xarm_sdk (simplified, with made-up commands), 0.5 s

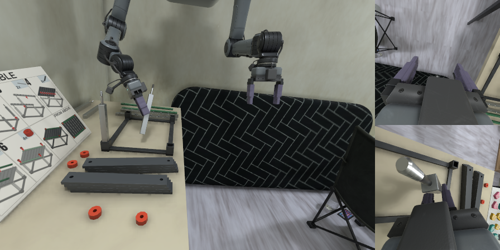R 330 -146 128, 25 49 -83, 84 31 44, 23. L 373 312 237, 20 10 -97, 1 -99 -10, 94. Base. Camera 992 -23 381, -91 8 -40, 4 99 12
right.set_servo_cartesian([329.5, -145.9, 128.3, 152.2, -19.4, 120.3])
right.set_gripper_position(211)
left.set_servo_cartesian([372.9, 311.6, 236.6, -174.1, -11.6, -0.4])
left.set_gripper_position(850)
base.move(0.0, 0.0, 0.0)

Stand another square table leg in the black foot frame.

right.set_servo_cartesian([409.8, -59.7, 145.8, 172.1, -35.6, 98.8])
right.set_gripper_position(0)
left.set_servo_cartesian([372.8, 311.6, 236.5, -174.1, -11.5, -0.4])
base.move(0.1, 0.2, 0.0)
